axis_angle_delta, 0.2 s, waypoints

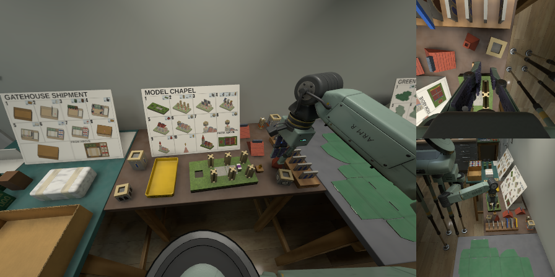R 531 -287 965, 0 1 -100, -100 -3 0, 18. Base. Head -5 43. Camera 239 -7 1345, 73 -6 -68, -9 -100 0

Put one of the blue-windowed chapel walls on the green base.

position: 0.1 -5.4 -0.5; rotation: -0.58 -0.01 -0.81 0.9
base: 0.0 0.0 0.0
